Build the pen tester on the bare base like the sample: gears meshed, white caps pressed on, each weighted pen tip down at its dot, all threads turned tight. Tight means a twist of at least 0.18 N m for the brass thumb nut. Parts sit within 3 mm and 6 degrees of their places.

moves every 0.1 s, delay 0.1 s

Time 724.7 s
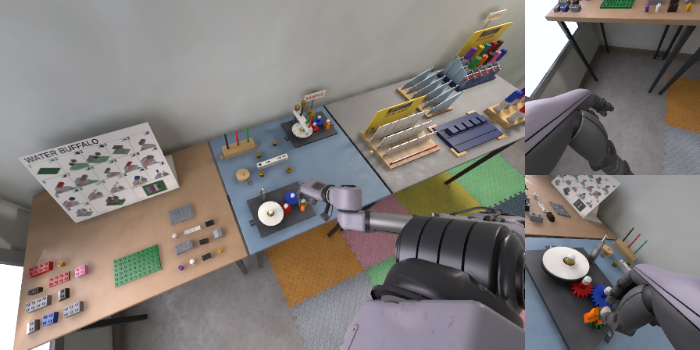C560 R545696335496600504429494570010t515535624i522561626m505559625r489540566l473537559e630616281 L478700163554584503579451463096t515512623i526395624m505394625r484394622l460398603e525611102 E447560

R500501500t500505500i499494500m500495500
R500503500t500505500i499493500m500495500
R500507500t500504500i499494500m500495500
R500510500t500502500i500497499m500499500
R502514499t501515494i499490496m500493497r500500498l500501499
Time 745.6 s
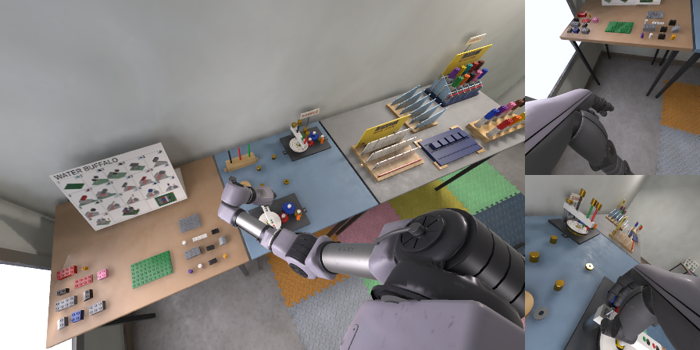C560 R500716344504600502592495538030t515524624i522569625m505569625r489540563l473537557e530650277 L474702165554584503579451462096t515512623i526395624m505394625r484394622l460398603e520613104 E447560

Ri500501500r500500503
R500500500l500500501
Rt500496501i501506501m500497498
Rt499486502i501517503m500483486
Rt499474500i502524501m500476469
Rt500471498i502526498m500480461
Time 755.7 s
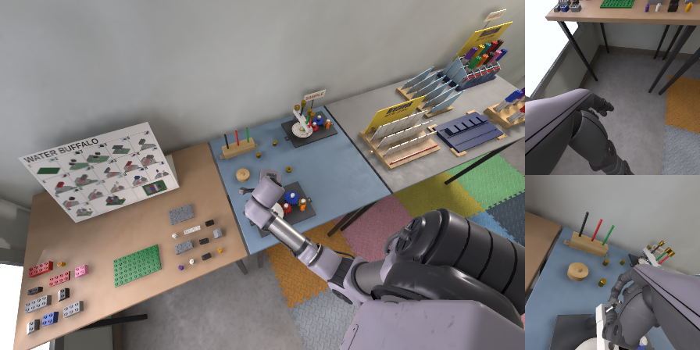C560 R505688343494600500512501599004t516532607i522558608m505545564r488542557l472539552e561654261 L478700163554584503579451463096t515512623i526395624m505394625r484394622l460398603e525611102 E447560

R500500500t500496500i501505501m500500501r500500501l500500501
R500500500500500500500t500494501i501508501m500499505r500499504l500499504
R500500500t500494501i501508501m500499507r500499505l500499505
Rt500496501m500500506r500499505l500499505
Rm500500504r500499504
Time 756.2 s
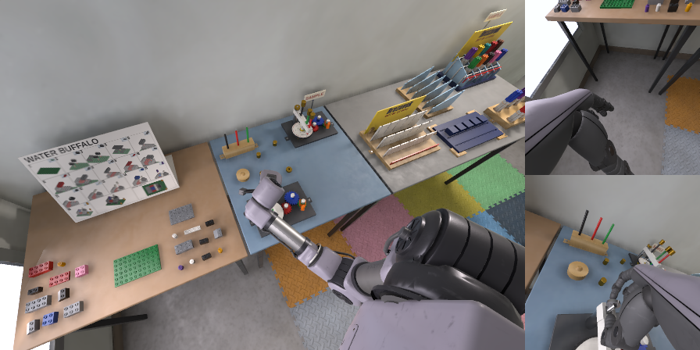C560 R505689343495600500513501599016t515524608i523568610m505543570r489541562l473538556e561654261 L478700163554584503579451463096t515512623i526395624m505394625r484394622l460398603e525611102 E447560

Rm500500503r500499503l500499502
R500499500
R500494500r500500501l500500501
R500489500
R500484500
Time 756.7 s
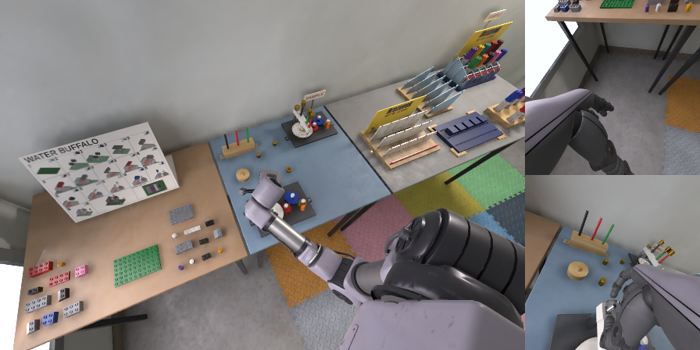C560 R505687343494600500513501599018t515523608i523569610m505544574r489540566l473537559e560654261 L478700163554584503579451463096t515512623i526395624m505394625r484394622l460398603e525611102 E447560

R500480500
R500479500
R500481500
R500489500
hold
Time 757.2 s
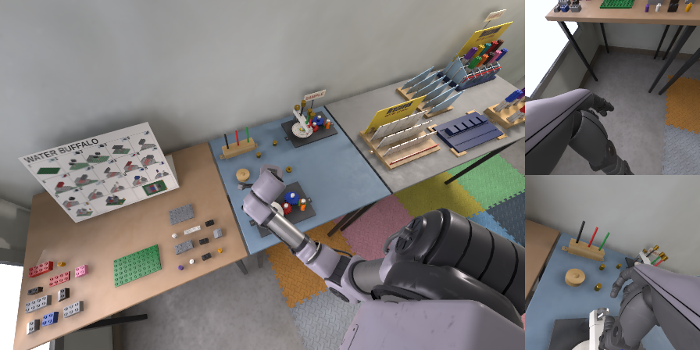C560 R505678343494600500513501599018t515523609i523569610m505544574r489540566l473538560e558654263 L478700163554584503579451463096t515512623i526395624m505394625r484394622l460398603e525611102 E447560

hold
hold
Rt500498503i500504505
Rt499489512i501515514
Rt499475515i502527515
Rt500470510i502526508
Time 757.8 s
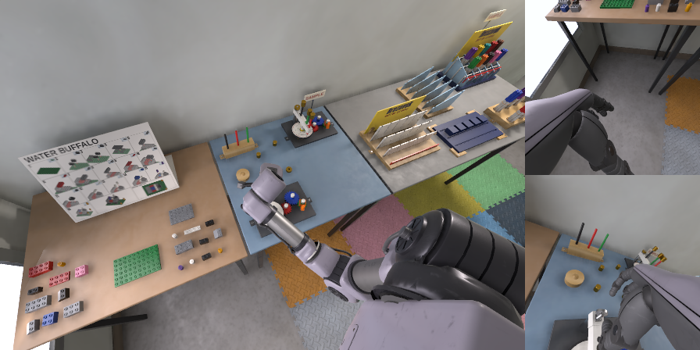C560 R505677343495600500513501599039t514511621i524587625m505544574r489540566l473538560e558654263 L478700163554584503579451463096t515512623i526395624m505394625r484394622l460398603e525611102 E447560

Ri502518500
Rt501490499
Rt500496499
hold
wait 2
R500497500500495502500t500501500i499496501
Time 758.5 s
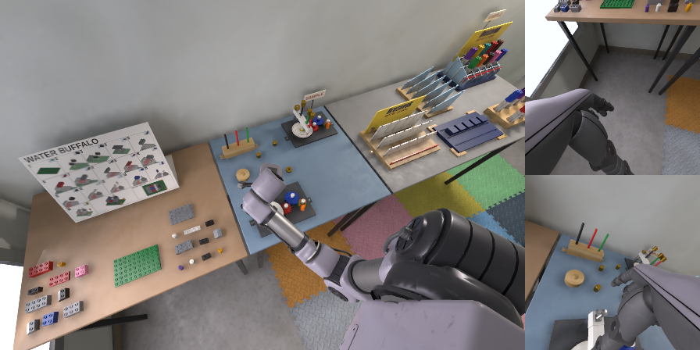C560 R505677343495600500513501599071t515488623i526605625m505544574r489540566l473538560e558654263 L478700163554584503579451463096t515512623i526395624m505394625r484394622l460398603e525611102 E447560

R500494501500490505500t500504501i499492501
R501495502499486506500t500508501i499490500
R502497502499484507500t500510501i499490500
R501498502499483508500t500511500i499491500
R501500502498483508500t500510500i499490500
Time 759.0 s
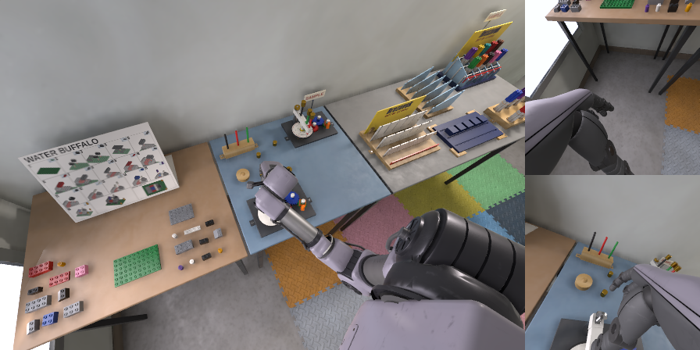C560 R504675344485599496489502599052t515500624i524590626m505544574r489540566l473538560e572653268 L478700163554584503579451463096t515512623i526395624m505394625r484394622l460398603e525611102 E447560

R500501503498483507500t500510500i499490500
R500501503498483507500t500510500i499489500
R500502502497483507500t500511500i499489500
R501503502496483508500t500510500i500495500
R501502503495483507500t500509500i500495500
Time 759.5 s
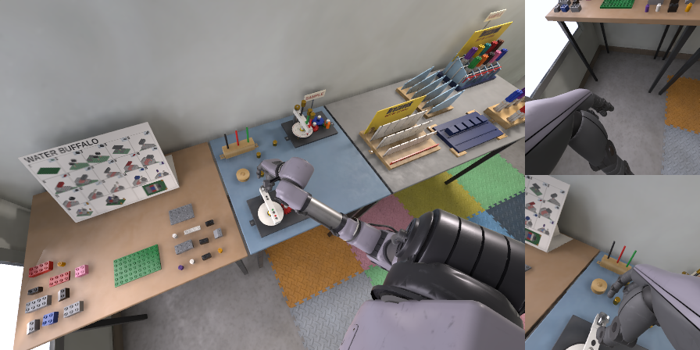C560 R504676345475596485459503591028t515516624i523574626m505544574r489540566l473538560e591646282 L478700163554584503579451463096t515512623i526395624m505394625r484394622l460398603e525611102 E447560

R501502503495483507500t500505499i499490498m500500499l500500499
R500502503495483507500t500497500i500499500m500500501l500499500
R500503503495483506500t500499500i500501500l500500501
R500503503494483506500t500503500i500499500m500500501l500500501
R499503503494483505500t501517497i499485496m500500497r500500498l500501498
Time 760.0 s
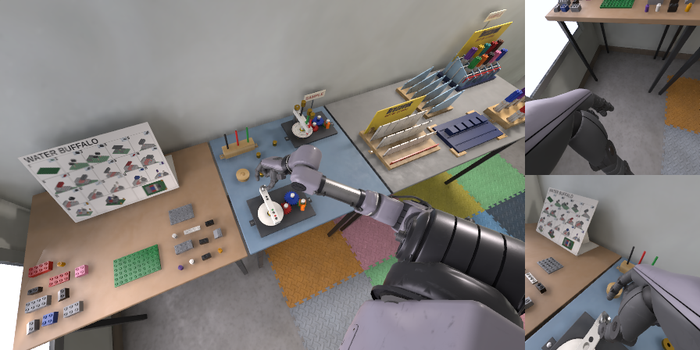C560 R504678345473591469433505574023t515519624i523570625m505544575r489540566l473537560e603633298 L478700163554584503579451463096t515512623i526395624m505394625r484394622l460398603e525611102 E447560

R500503504494483505500t500501500i500501500m500500499r500500501l500500499
R500503504494483505500t500497501r500500501
R500503503493483504500l500500501
R499503503493483503500m500500501
R498503502493483503500
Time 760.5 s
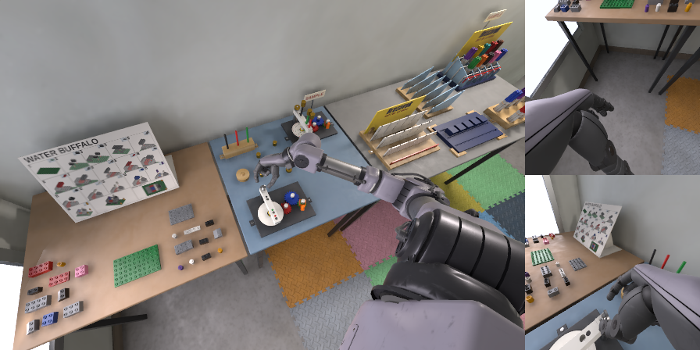C560 R504679346478585451414507550021t515522625i523571625m505544574r489540566l473538559e601627309 L478700163554584503579451463096t515512623i526395624m505394625r484394622l460398603e525611102 E447560

R498503502493484503500
R498503502493484502500
R498502502492483502500
R498502502492482501500
R498503502492483501500
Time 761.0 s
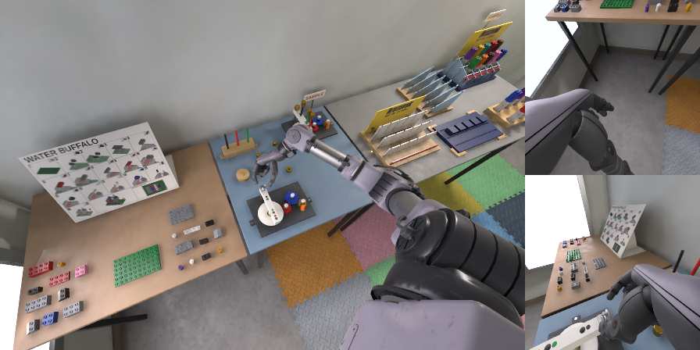C560 R504680346492576436403508522021t515521625i523571625m505544574r489540566l473538559e586631314 L478700163554584503579451463096t515512623i526395624m505394625r484394622l460398603e525611102 E447560

R498503501493484500500
R498503500494486500500
hold
R500500500499497500500
hold
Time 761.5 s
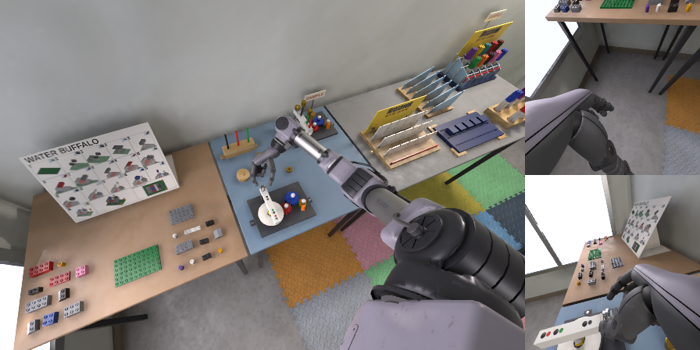C560 R503681346504571429400508503021t515521625i523571625m505544574r489540566l473538559e572632317 L478700163554584503579451463096t515512623i526395624m505394625r484394622l460398603e525611102 E447560

hold
R499505500500498499500
R500510499500497499500
R499511498
R501509499500499500500
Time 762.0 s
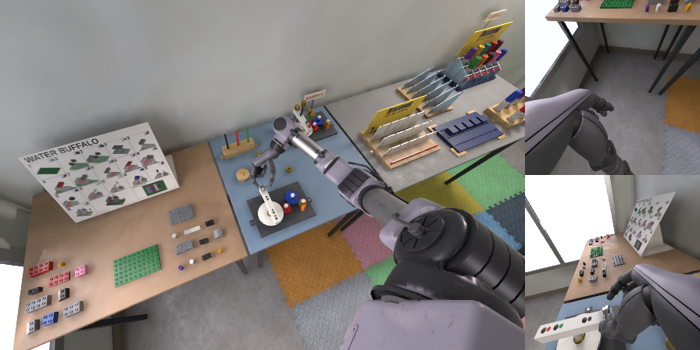C560 R503684346507571429400509500021t515521625i523571625m505544574r489540566l473538559e569633317 L478700163554584503579451463096t515512623i526395624m505394625r484394622l460398603e525611102 E447560

R501505500
hold
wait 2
Rt500503500i500498501
R499499500t500505499i500498500
Rt500510498i499493498m500500498r500500498l500500498
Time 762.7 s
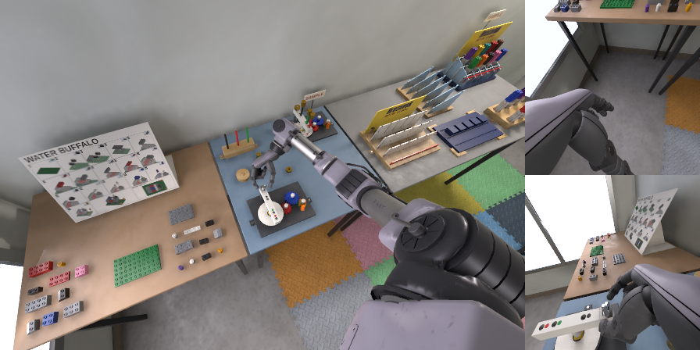C560 R504685346507570429400509499019t515523625i523570626m505544574r489540566l473538559e569633317 L478700163554584503579451463096t515512623i526395624m505394625r484394622l460398603e525611102 E447560

Rt500503500i500498500m500501500r500499500l500499500
Rt500502501i500497501m500500501r500500501l500500501
Rt500501501m500500501r500500501
Rt500504500i500495500
Rt500504499i500495499
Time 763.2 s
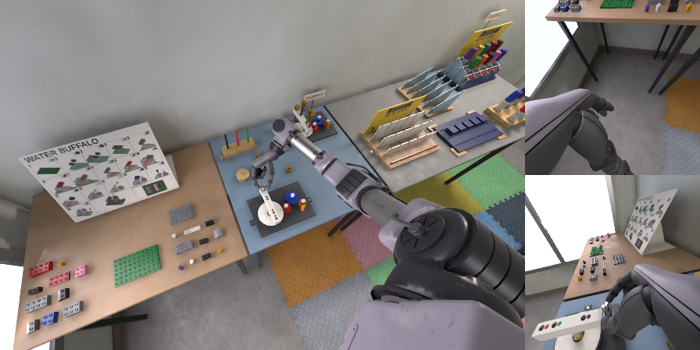C560 R503685346507571429400509499011t515529625i522565626m505544574r489540566l473538560e568633317 L478700163554584503579451463096t515512623i526395624m505394625r484394622l460398603e525611102 E447560

Rt500510498i499490497m500500497r500500497l500500498
Rt502515495i499485494
Rt502515495m500500497r500500497l500500497
Rt503516495i499485495m500500497r500500497
Rm500500497r500500497l500500498
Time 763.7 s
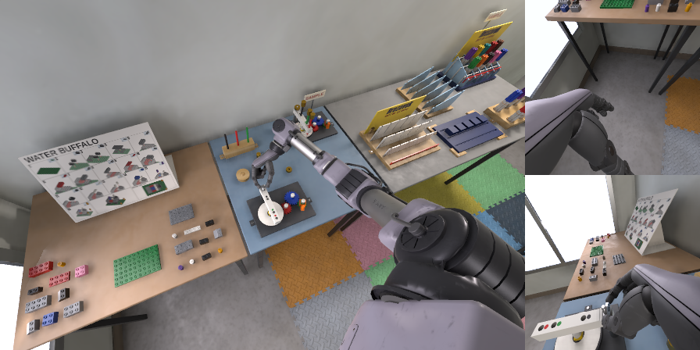C560 R503685346507571429400509499008t514531624i522562625m505544571r489540563l473538557e568633317 L478700163554584503579451463096t515512623i526395624m505394625r484394622l460398603e525611102 E447560

Rm500500497r500500497l500500498
Rm500500497r500500497l500500498
hold
Rm500500497r500501498l500501498
hold
R500500500501500500500m500500497r500501498l500501498
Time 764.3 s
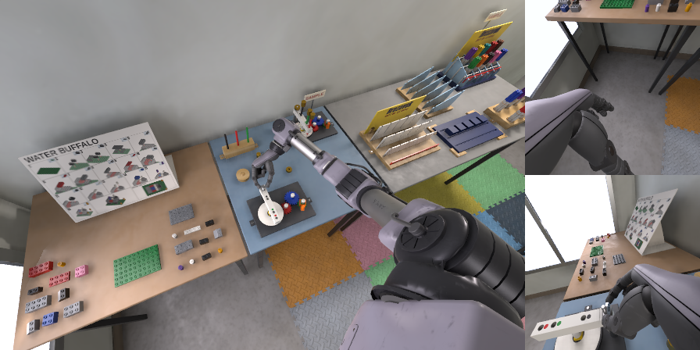C560 R503685346507571429400509499008t515531624i522563625m505544565r488541558l473539553e568633317 L478700163554584503579451463096t515512623i526395624m505394625r484394622l460398603e525611102 E447560

R500496500502500500500
R500492499505500501500
R501490499510501502500m500501499r500502499l500501499
R501491497514501502500t500504499i500497499
R500492496517500503500t499497502i500505503m500501501r500501501
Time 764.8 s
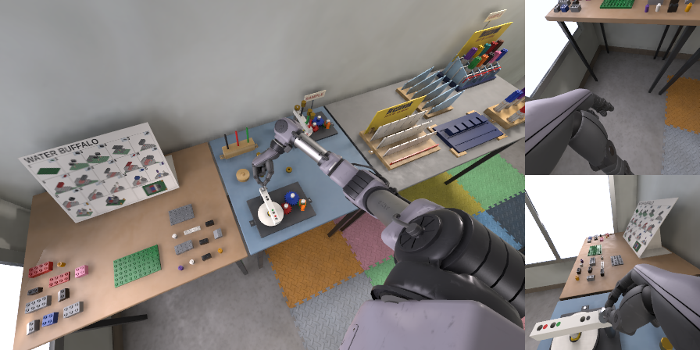C560 R504681346505579439400507501000t516543620i521551621m505545563r488543556l472540552e577633315 L478700163554584503579451463096t515512623i526395624m505394625r484394622l460398603e525611102 E447560

R499493497518500503500t499495502
R500494498518500503500t499490503i501509503m500499508r500498507l500499505
R501496497518500503500
R501497496517500503500m500500506r500499506l500499505
R500498497511500502500m500500505r500499505l500499504
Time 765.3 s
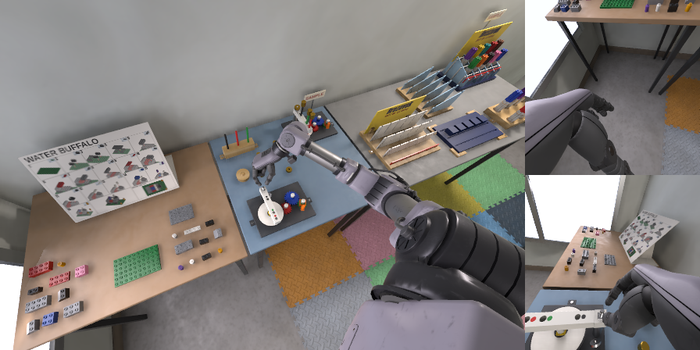C560 R504679346500595468400501502005t515533624i522561625m505544571r489541563l473539556e590632311 L478700163554584503579451463096t515512623i526395624m505394625r484394622l460398603e525611102 E447560

R500499499505500501500
hold
hold
hold
hold
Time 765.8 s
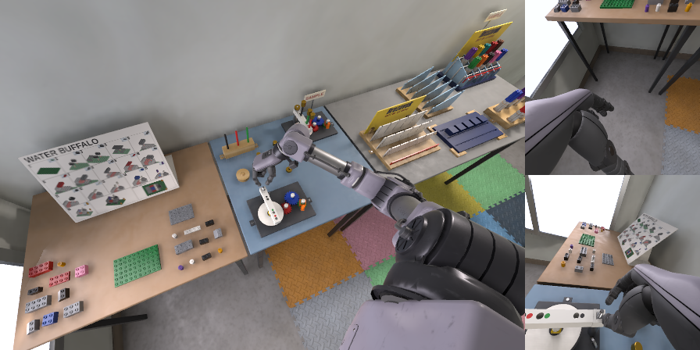C560 R504679345499596472400500502005t515532624i522561625m505544574r489540566l473538559e591632310 L478700163554584503579451463096t515512623i526395624m505394625r484394622l460398603e525611102 E447560

hold
hold
hold
hold
hold
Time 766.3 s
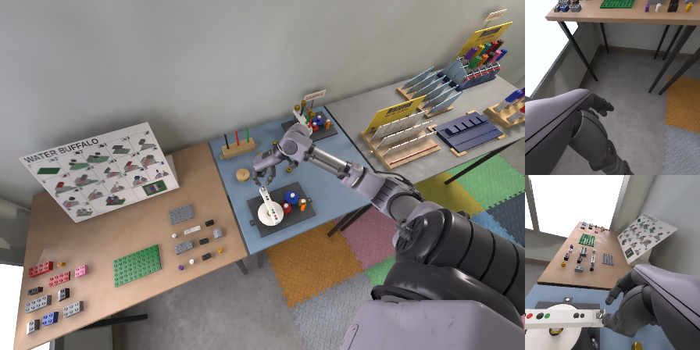C560 R503679346499596472400500502005t515532624i522561625m505544574r489540566l473538559e591632310 L478700163554584503579451463096t515512623i526395624m505394625r484394622l460398603e525611102 E447560

hold
hold
hold
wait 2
R504500503499506500500t500498500i500501500
R509501506497512501500t500497500i500502500
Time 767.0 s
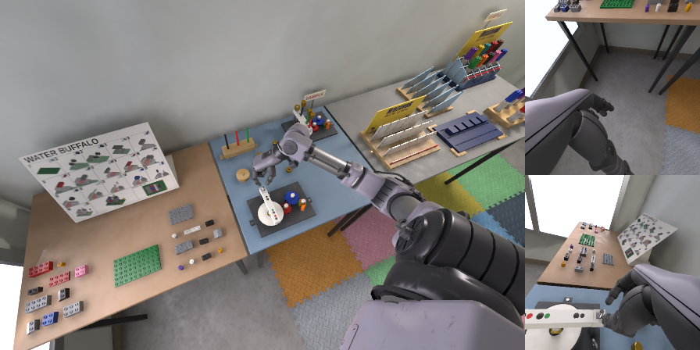C560 R503679346499596472400500503005t515532624i522561625m505544574r489540566l473538559e592631310 L478700163554584503579451463096t515512623i526395624m505394625r484394622l460398603e525611102 E447560

R513501508496516501500i500502500
R514502509496518501500
R513502510495518501500
R514502510495518501500
R514502509495519501500
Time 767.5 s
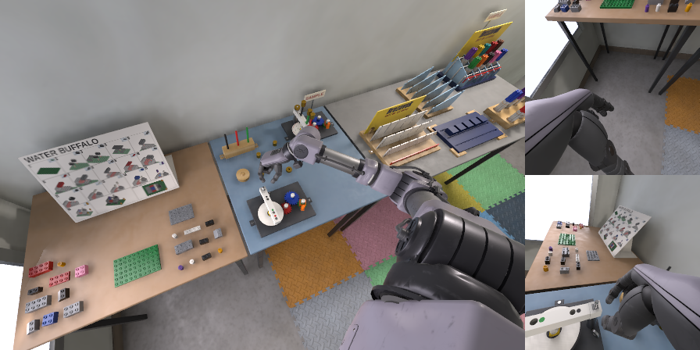C560 R509680350489593466405500532009t515529624i522563625m505544574r489540566l473538559e604623312 L478700163554584503579451463096t515512623i526395624m505394625r484394622l460398603e525611102 E447560

R514502508496519501500
R513504508496519501500
R512506508495519501500
R511511505495518501500
R508517502496517501500
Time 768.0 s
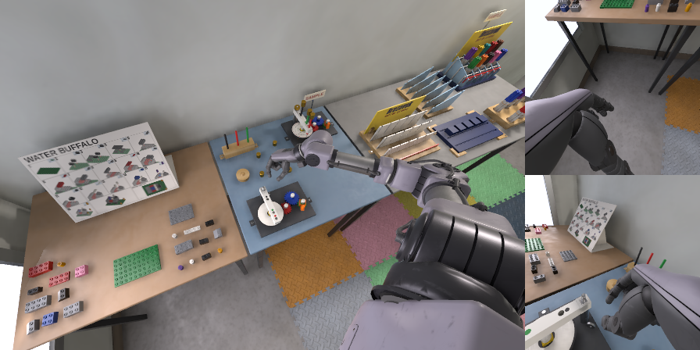C560 R516682354476590464421503561009t515529624i522563625m505544574r489540566l473538559e612617311 L478700163554584503579451463096t515512623i526395624m505394625r484394622l460398603e525611102 E447560

R501526496497512500500
R494532491498507500500
R489533488
R490530488
R492524490
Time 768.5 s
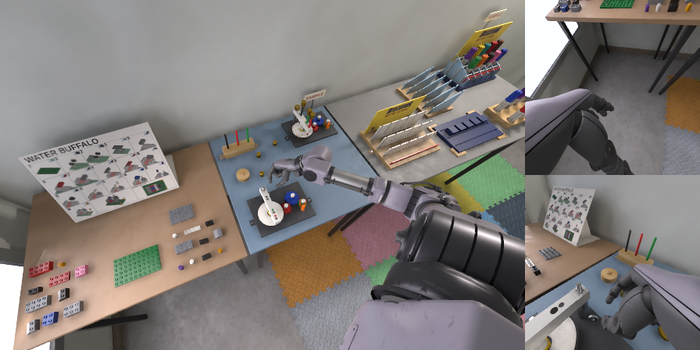C560 R514695351470588465431505573009t515529624i522563625m505544574r489540566l473538559e605632298 L478700163554584503579451463096t515512623i526395624m505394625r484394622l460398603e525611102 E447560

R494518493
R496510496
R498504499
hold
hold
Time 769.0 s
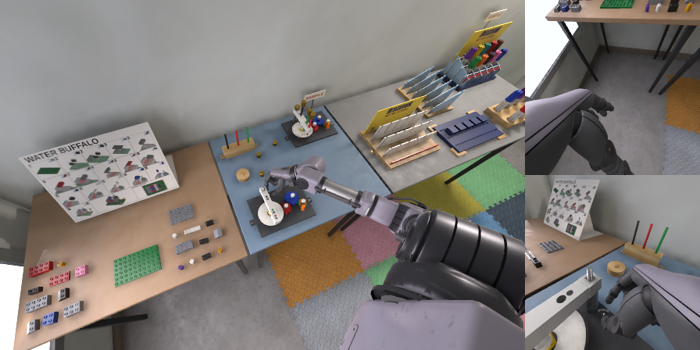C560 R512702349470589465431505572009t515529624i522563625m505544574r489540566l473538559e601637294 L478700163554584503579451463096t515512623i526395624m505394625r484394622l460398603e525611102 E447560

R499505498
R497510496
R496512496
R497509497
R498504499
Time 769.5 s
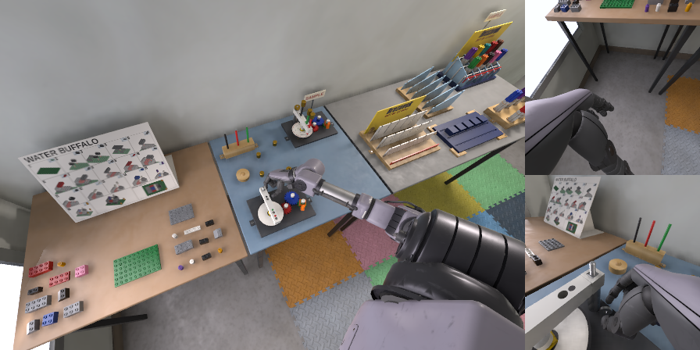C560 R511706347470589465431505572009t515529624i522563625m505544574r489540566l473538559e598640292 L478700163554584503579451463096t515512623i526395624m505394625r484394622l460398603e525611102 E447560

R500501500
hold
Rt501502500i500499500
Rt500505500i499495500
Rt500505500
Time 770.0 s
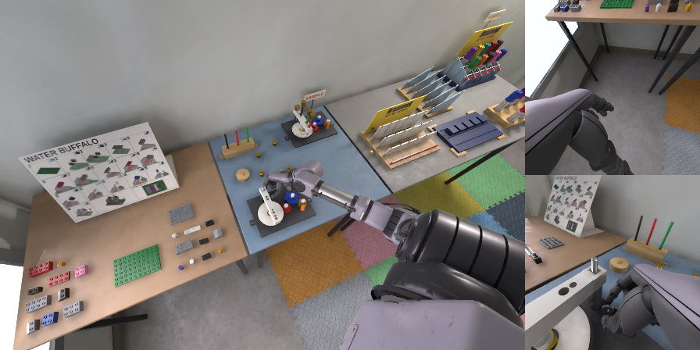C560 R511706347470589465431505572007t515531624i522562626m505544574r489540566l473538559e598640291 L478700163554584503579451463096t515512623i526395624m505394625r484394622l460398603e525611102 E447560

Rt500505500i500495500
Rt500504500i499495500
Rt500504500i499495500
Rt500504500i499494500
Rt500504500i499495500
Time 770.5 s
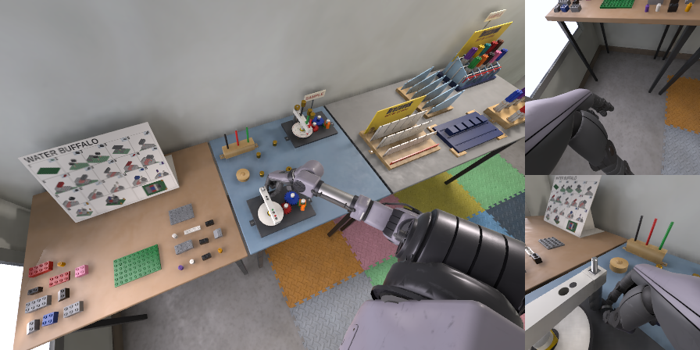C560 R511706347470589465431505572000t515538624i521554626m505544574r489540566l473538559e598640291 L478700163554584503579451463096t515512623i526395624m505394625r484394622l460398603e525611102 E447560

Rt500505500
Rt501502499i500495498
Rt501507497i499492497m500500498r500500498l500500499
R500497500t502512495i499489495m500500497r500500497l500500497
R500493500t502515495i499492497m500500497r500500497
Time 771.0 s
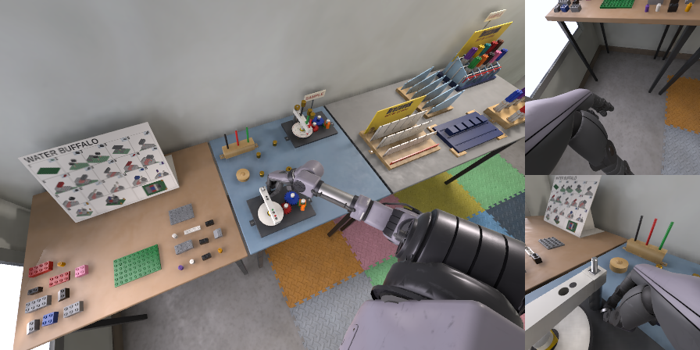C560 R511706347470589465431505572000t513538624i520548625m505544572r489540565l473538558e598640291 L478700163554584503579451463096t515512623i526395624m505394625r484394622l460398603e525611102 E447560

R502489502t504513496m500500497r500500497l500500498
R503488504i500494497m500500497r500500497l500500498
R503492503m500500497r500500497l500500498
R501497501
Rm500500497r500501497l500501498
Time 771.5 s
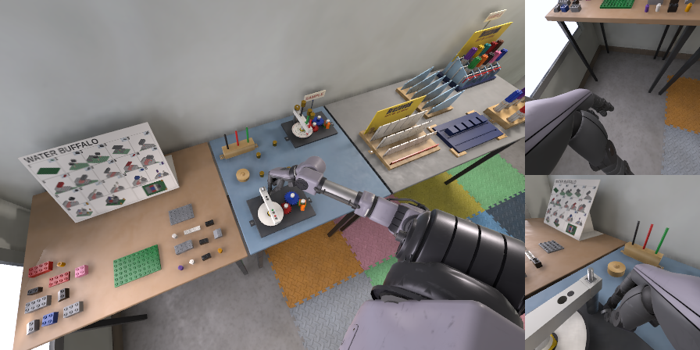C560 R512702348470589465431505572000t513538624i520548625m505544568r489540560l473538555e601637294 L478700163554584503579451463096t515512623i526395624m505394625r484394622l460398603e525611102 E447560

hold
R501499501m500500497r500501497l500501498
R508496508502498501500
R517493515504497502500m500501498r500501498l500501498
R525492521505496503500
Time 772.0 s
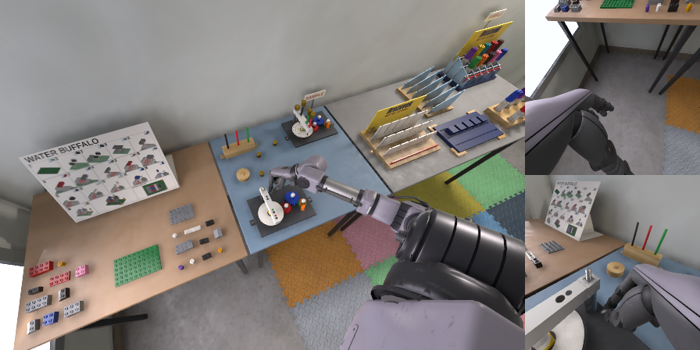C560 R514700351469589467430502571000t513538624i520548625m505544564r488542556l472539552e604634297 L478700163554584503579451463096t515512623i526395624m505394625r484394622l460398603e525611102 E447560

R528492522505495503500
R532494520505495504500
R536497520506494504500
R540499519506494504500t505513495i499494497m500500499r500501500
R540500518506494504500
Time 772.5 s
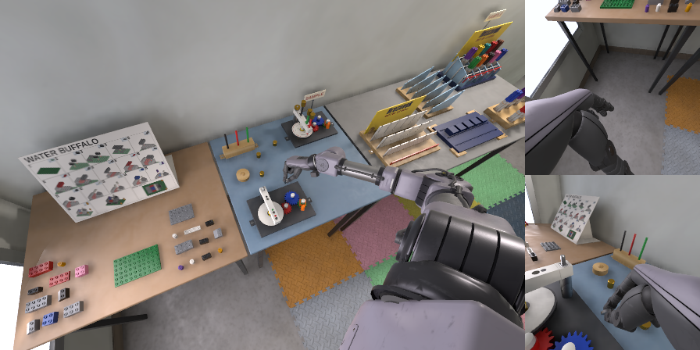C560 R531698362466590472423491564000t513538624i520548625m505545563r488542556l472540551e614616309 L478700163554584503579451463096t515512623i526395624m505394625r484394622l460398603e525611102 E447560

R541501517506494504500
R541501518507494504500
R534504516506494504500
R529509514505495503500
R521514509503496503500
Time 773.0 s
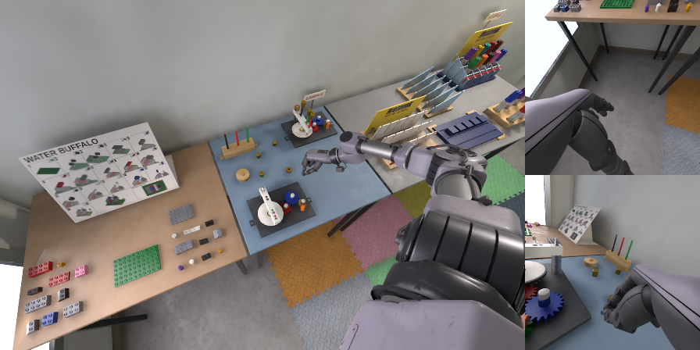C560 R550700371463590479419479554000t513538624i520548625m505545562r488543556l472540551e614609316 L478700163554584503579451463096t515512623i526395624m505394625r484394622l460398603e525611102 E447560

R516517508503497502500
R512517507502498501500
R511516506502498500500
R507511503
Rt506514496i500495498
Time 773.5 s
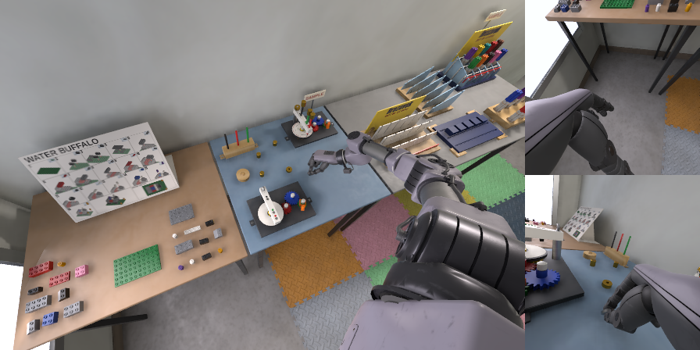C560 R556708374462590481417475550000t513538624i520548625m505545562r488543556l472540551e607617315 L478700163554584503579451463096t515512623i526395624m505394625r484394622l460398603e525611102 E447560

R500501500500500500500
hold
hold
R500502500
R500503500t504511496i500496498
